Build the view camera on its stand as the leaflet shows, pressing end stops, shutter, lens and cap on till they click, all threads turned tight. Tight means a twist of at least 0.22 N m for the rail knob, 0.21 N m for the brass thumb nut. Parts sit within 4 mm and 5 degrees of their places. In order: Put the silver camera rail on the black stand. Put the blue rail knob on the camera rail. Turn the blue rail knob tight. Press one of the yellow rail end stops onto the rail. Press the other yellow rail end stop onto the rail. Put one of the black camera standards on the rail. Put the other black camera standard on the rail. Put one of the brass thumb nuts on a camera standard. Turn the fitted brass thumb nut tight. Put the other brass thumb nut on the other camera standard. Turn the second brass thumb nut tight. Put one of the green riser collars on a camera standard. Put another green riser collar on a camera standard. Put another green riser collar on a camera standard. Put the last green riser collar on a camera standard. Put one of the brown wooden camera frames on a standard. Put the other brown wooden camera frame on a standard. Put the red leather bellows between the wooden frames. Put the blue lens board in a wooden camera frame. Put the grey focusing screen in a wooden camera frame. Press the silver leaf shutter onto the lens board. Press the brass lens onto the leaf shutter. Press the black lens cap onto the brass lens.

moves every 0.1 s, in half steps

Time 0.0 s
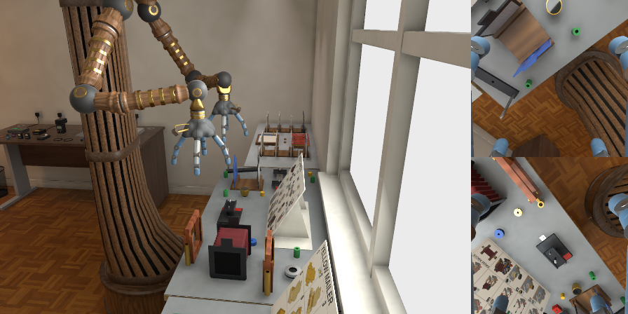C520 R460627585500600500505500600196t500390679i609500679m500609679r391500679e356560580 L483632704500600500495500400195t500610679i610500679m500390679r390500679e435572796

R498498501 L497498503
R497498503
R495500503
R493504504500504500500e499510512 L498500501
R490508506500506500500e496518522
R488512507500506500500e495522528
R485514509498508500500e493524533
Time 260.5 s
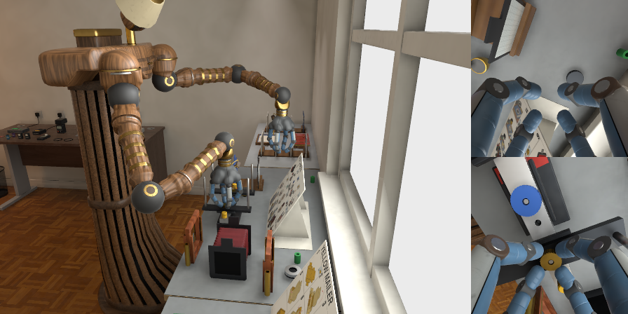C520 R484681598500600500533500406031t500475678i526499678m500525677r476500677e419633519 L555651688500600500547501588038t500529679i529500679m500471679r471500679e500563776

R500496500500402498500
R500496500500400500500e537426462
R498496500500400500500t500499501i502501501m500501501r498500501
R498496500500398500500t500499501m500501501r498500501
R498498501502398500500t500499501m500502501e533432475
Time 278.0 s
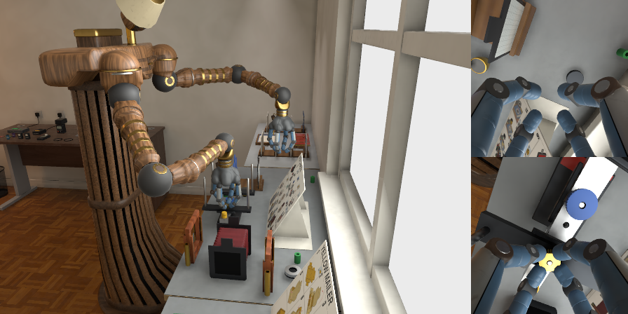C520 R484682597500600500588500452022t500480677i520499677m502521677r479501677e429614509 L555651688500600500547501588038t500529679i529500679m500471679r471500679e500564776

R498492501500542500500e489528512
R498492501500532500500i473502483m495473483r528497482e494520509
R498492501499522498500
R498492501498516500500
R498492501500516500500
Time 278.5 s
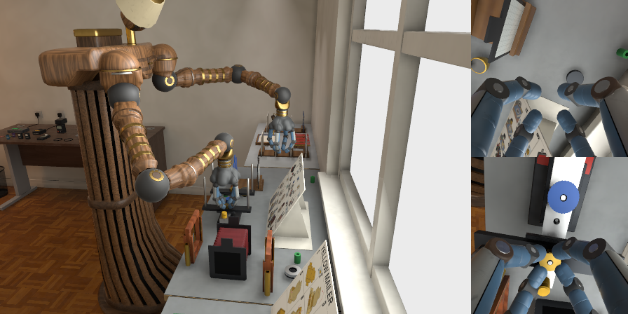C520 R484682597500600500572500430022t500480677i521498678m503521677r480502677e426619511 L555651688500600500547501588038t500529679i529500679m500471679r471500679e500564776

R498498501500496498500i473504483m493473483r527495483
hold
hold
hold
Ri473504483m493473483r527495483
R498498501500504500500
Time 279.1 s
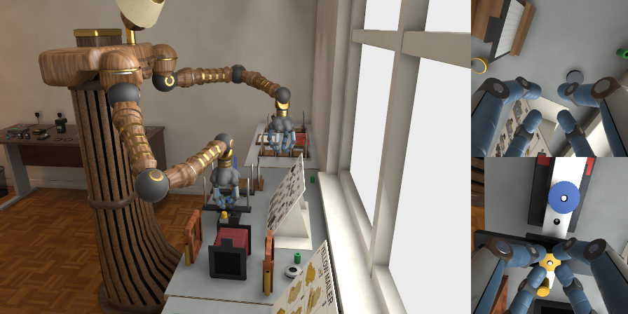C520 R484682597501600500573500432022t500480677i521499678m502521677r480501677e426619511 L555651688500600500547501588038t500529679i529500679m500471679r471500679e500564776

R498498501500508500500
R500498500500508500500
hold
Ri473505482m492473483r527494482
hold
hold
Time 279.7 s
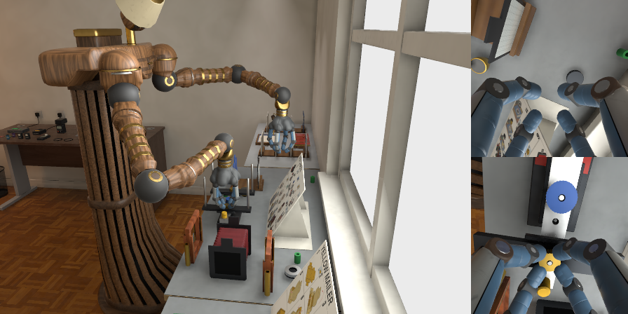C520 R484682597501600500571500430022t500480677i521499677m502521677r479501677e425619511 L555651688500600500547501588038t500529679i529500679m500471679r471500679e500564776

Rt500510494i484503491m496484491r516496491
R498498501500502500500t500501499i498500499m500498499r502500499
Rt500499500i501500500m500501500r499500500
R498498501t500499500i501500500m500501500r499500500
Rt500498500i501500500m499502500r498500500
Rt500498500i502500500m499502500
Rt500497499i503500499m499503499r497499499
Rt500498500
R498500500t500499500m500501500
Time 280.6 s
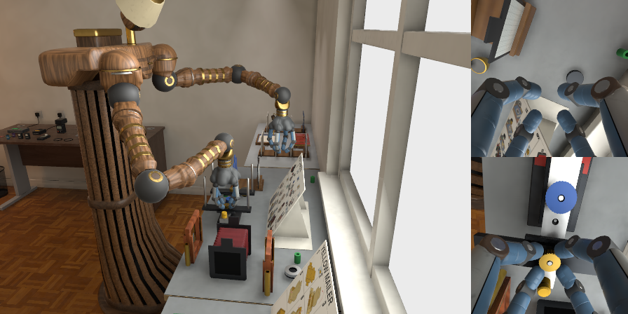C520 R484682597500600500571500429031t500475677i525498677m502525677r475501677e425620511 L555651688500600500547501588038t500529679i529500679m500471679r471500679e500564776

R498502500t500499501i503501501m499502501r498500501
Rt500498501r498500501
Rm499502501r498500501
Rt500497501r498500501
Rm499502501
R498490500t500497501i501501501m499503501
R498468500t500497502r498500502
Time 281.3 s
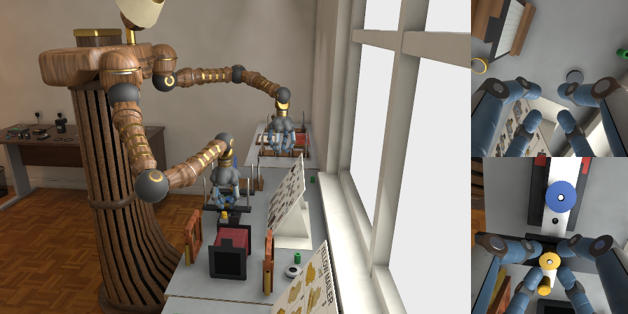C520 R484681597500600500571500429037t500472678i528500678m500528678r472500678e425619511 L555651688500600500547501588038t500529679i529500679m500471679r471500679e500564776

R498460491500498500500t500499501m500501501r499500501
R502470478500494500500e498476483
R509478457502490499500i501500500e482468473
R517480432503486497500r499500500e464462464
R528478416503482497500
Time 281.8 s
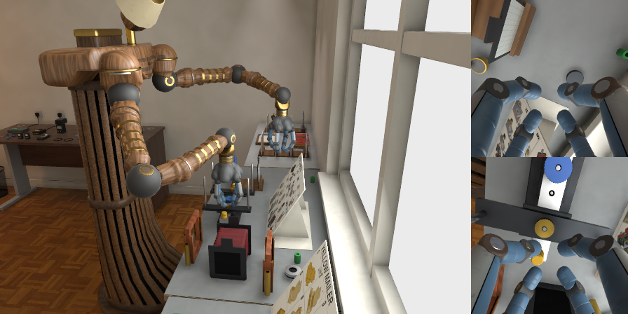C520 R487673586502600502577500436038t500471679i529500679m500529679r471500679e421612505 L555651688500600500547501588038t500529679i529500679m500471679r471500679e500564776

R541476412503480497500m500501500
R553476414503480497500
R562478419500480498500
R569478423500482498500e516456487
R572480428500482498500
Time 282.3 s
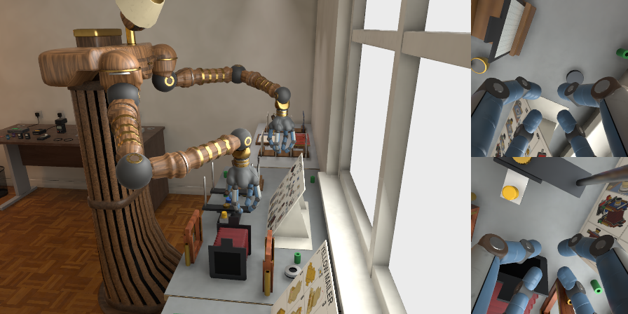C520 R504667563503600505587500451039t500471679i529500679m500529679r470500679e417601498 L555651688500600500547501588038t500529679i529500679m500471679r471500679e500564776

R574484428499482498500
R576488429499484498500
R576490429498484500500e540474506
R574496430498484500500e545474510
R574504428499484498500e546484514
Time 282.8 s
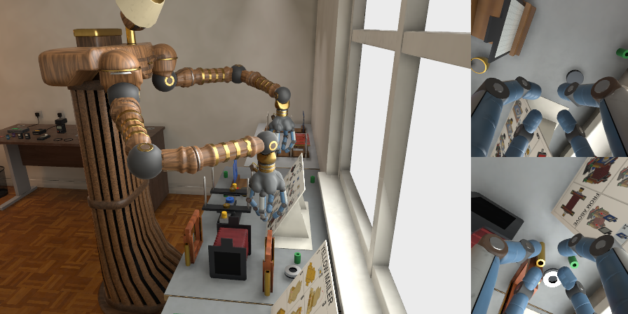C520 R526666543502600505594500467039t500471679i529500679m500530679r470500679e426593499 L555651688500600500547500588038t500529679i529500679m500471679r471500679e500563776

R572516430499484498500e551492519
R570532437496484499500e558496525
R569548448496486501500e565504535
R567558466494486500500e570512543
R561564489492488500500e568518548
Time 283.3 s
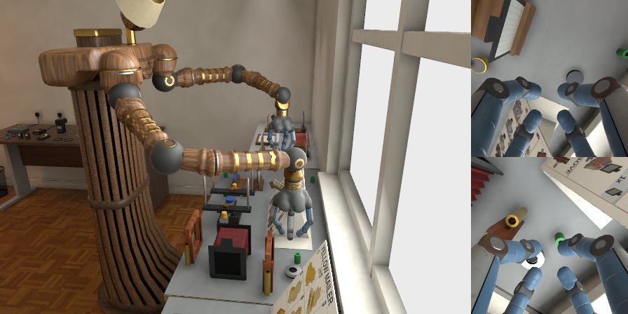C520 R545677528499600504598501481039t500471679i529500679m500530679r470500679e441593507 L555651688500600500547500588038t500529679i529500679m500471679r471500679e500564776

R547560504492490500500e558522548
R527550509492494498500e541518535
R511534507
R501514504
hold
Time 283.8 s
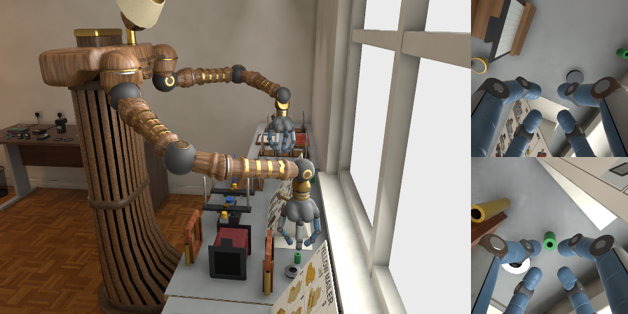C520 R551687529499600500599501484039t500471679i529500679m500530679r470500679e449596513 L555651688500600500547501588038t500529679i529500679m500471679r471500679e500564776

hold
hold
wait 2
R499498504
hold
hold
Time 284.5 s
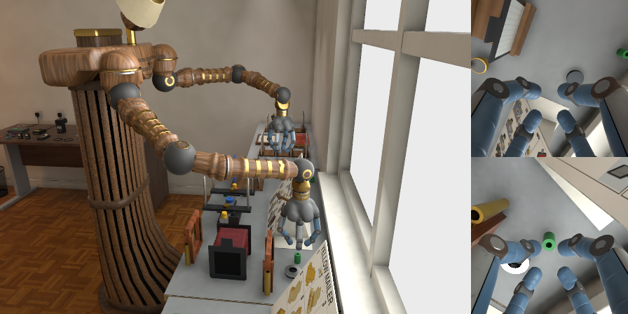C520 R551687529500600500599500484039t500471679i529500679m500530679r470500679e449596513 L555651688500600500547501588038t500529679i529500679m500471679r471500679e500564776

hold
R496520501
R496542499
R498546501
R500536502
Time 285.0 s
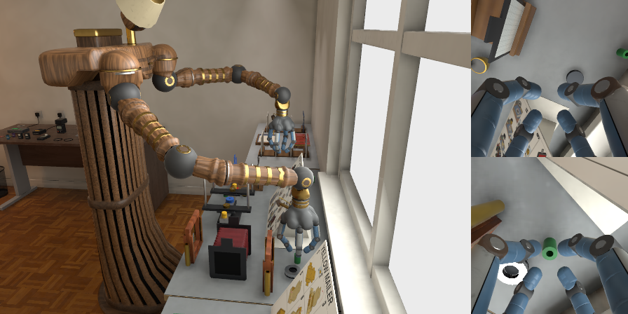C520 R551695529499600500599501484039t500471679i529500679m500530679r470500679e450600515 L555651688500600500547501588038t500529679i529500679m500471679r471500679e500564776

R498530501
R498526501
R498514501
R498504501
hold
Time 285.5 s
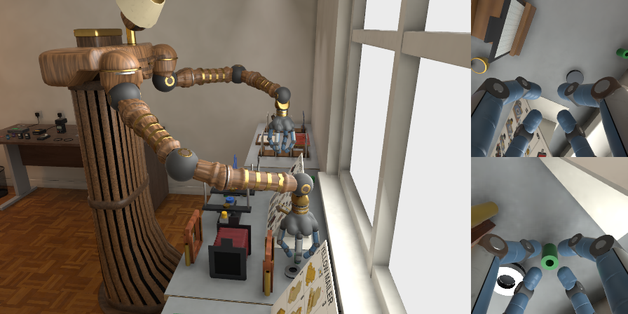C520 R551701529500600500599500484039t500471679i529500679m500530679r470500679e450604517 L555651688500600500547501588038t500529679i529500679m500471679r471500679e500564776

Rt500503500i498500500m500496500r504500500
Rt500509500i492500500m500491500r509500500
Rt500513500i488500500m500487500r513500500
Rt500512500i488500500m500487500r513500500
Rt500506499i494500499m500493499r507500499
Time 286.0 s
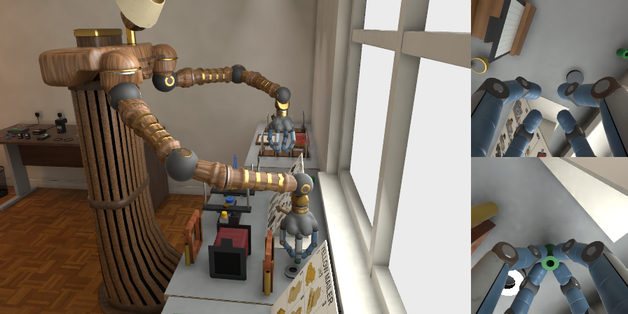C520 R551700529500600500599500484019t500482681i520500680m500520681r481500681e450604517 L555651688500600500547501588038t500529679i529500679m500471679r471500679e500564776

Ri496500498m500494497r504500498
Rt500508495i490500494m500487492r511500493
Rt500513492i483500490m500481488r517500489
Rt500514492i481500489m500479488r519500489
hold
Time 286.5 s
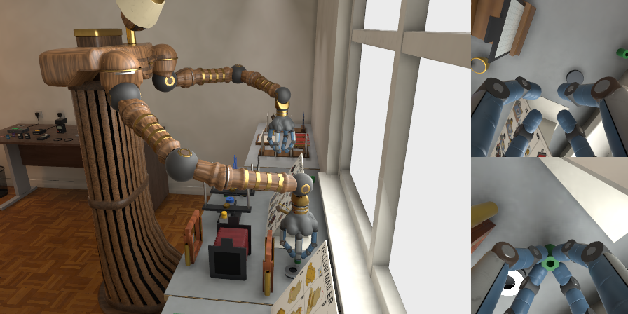C520 R551701529500600500599500484017t500483679i519500679m500519680r483500679e450604517 L555651688500600500547501588038t500529679i529500679m500471679r471500679e500564776

Ri482500490m500480489r517500490
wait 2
R498470501e507482498
R494442500e499472487
R480420497504500499500e484468473
R463414499508502500500e470470465
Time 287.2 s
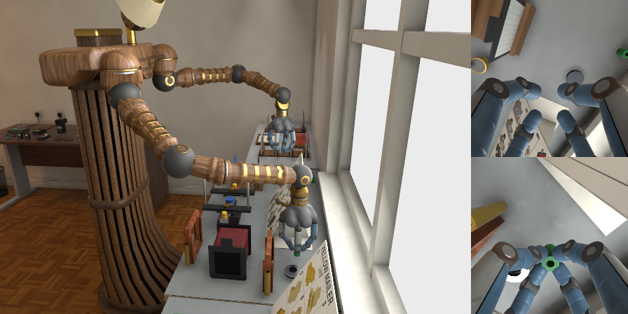C520 R549690529500600501599500484017t500483679i519500679m500519680r483500679e447599513 L555651688500600500547501588038t500529679i529500679m500471679r471500679e500564776

R453412505508502500500e464472464
R447420521506500501500e463476468
R447430544504500501500e469482476
R449436563e478482482
R450442574e490482489
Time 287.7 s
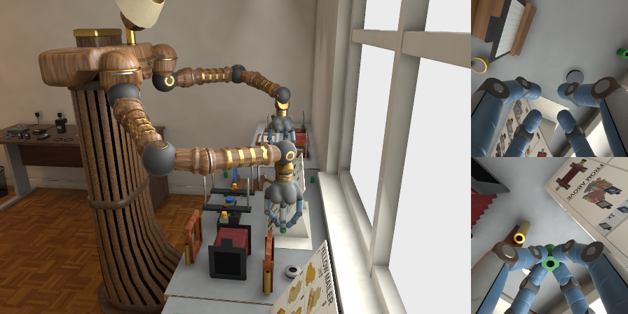C520 R536670538502600505599499483017t500483679i519500679m500519680r483500679e435592503 L555651688500600500547501588038t500529679i529500679m500471679r471500679e500564776

R453446579e499486496
R456448584500498502500e508486500
R455448586e515486504
R457448586499500504500e523486508
R457450586e527482509
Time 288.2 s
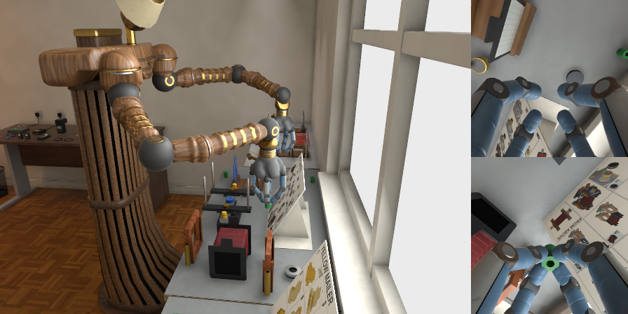C520 R524655559501600503599500484017t500483679i519500679m500519680r483500679e435587501 L555651688500600500547501588038t500529679i529500679m500471679r471500679e500564776

R457450586498500501500
R457450586498500501500
R455452586
R457452586500500502500e542482521
R461456579498500501500e544476522
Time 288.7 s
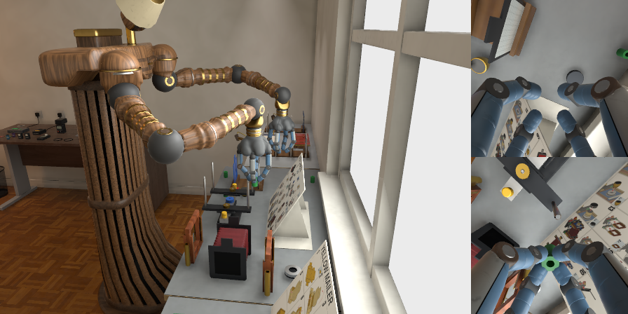C520 R513642582501600501599499483017t500483679i519500679m500519680r483500679e442582504 L555651688500600500547501588038t500529679i529500679m500471679r471500679e500564776

R466464570
R475480549
R484496529
R493502513
hold
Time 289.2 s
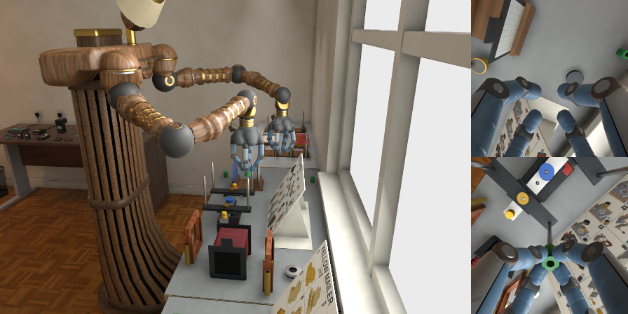C520 R507638594500600500599500484017t500483679i519500679m500519680r483500679e448580508 L555651688500600500547501588038t500529679i529500679m500471679r471500679e500564776

hold
hold
hold
R498500501
R498502500
R498504500i482499490m501480489r517500491
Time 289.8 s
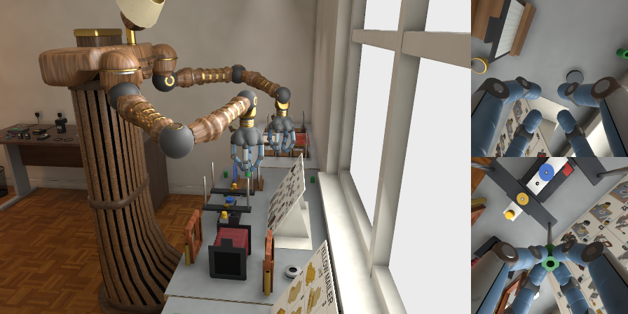C520 R507638593500600500599500484017t500483679i519500679m500519680r483500679e448581508 L555651688500600500547501588038t500529679i529500679m500471679r471500679e500564776

R496506499
R496508501
R498508501
R498508501
R498508500
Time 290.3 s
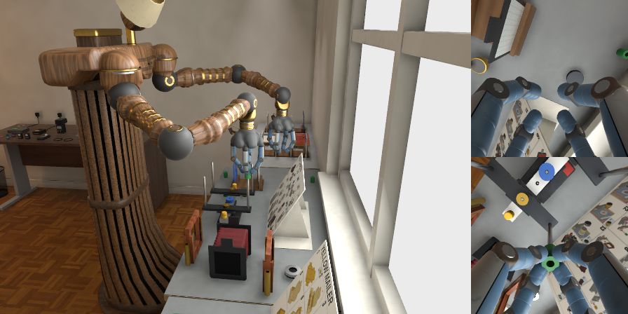C520 R507641593500600500599500484017t500483679i519500679m500519680r482500679e448582508 L555651688500600500547501588038t500529679i529500679m500471679r471500679e500564776

R498508500
R498508501
R498508501
R498506501
hold
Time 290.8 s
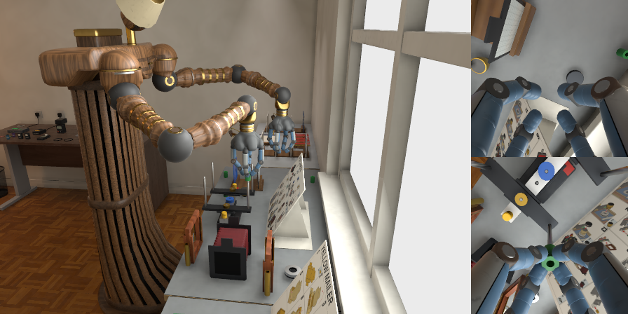C520 R507643593500600500599500484017t500483679i519500679m500519680r482500679e448584508 L555651688500600500547501588038t500529679i529500679m500471679r471500679e500564776

R498500500
hold
hold
R498526501
R498556501e499526506
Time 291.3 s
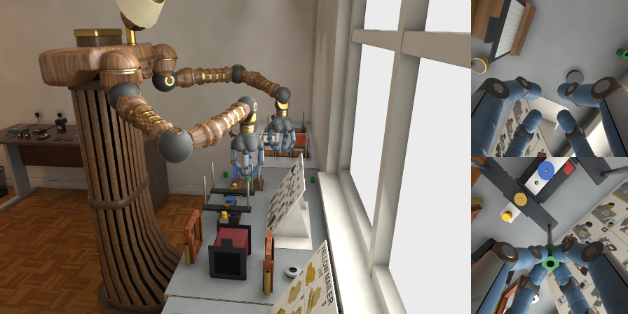C520 R507646593500600500599500484017t500483679i519500679m500519680r482500679e447585508 L555651688500600500547501588038t500529679i529500679m500471679r471500679e500564776

R498572500e496532507
R496576501
R496578501
R498576501
R498566501e496530509
